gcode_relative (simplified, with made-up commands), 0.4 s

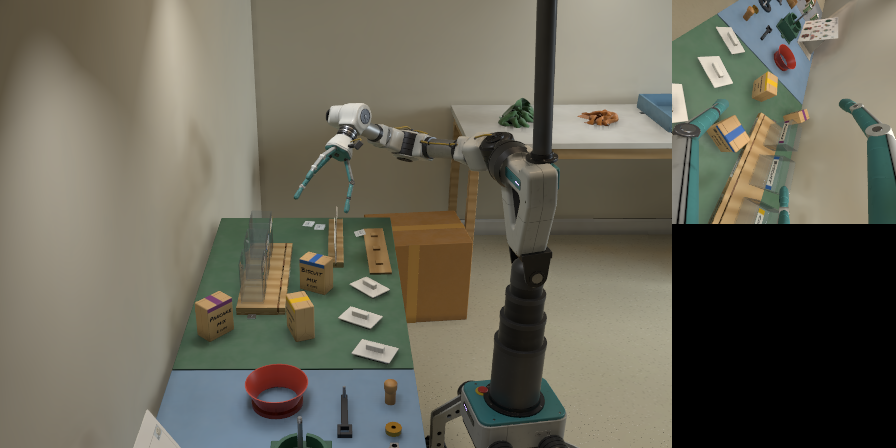R 626 -121 298, 50 63 -59, 85 -24 46, 175, tips 0 -96 200, 83 48 200, -83 48 200. Base. Camera 860 1881 1156, -13 -89 -43, -99 14 0

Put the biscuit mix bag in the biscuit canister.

G91 G1 X-1.1 Y-0.4 Z-31.5
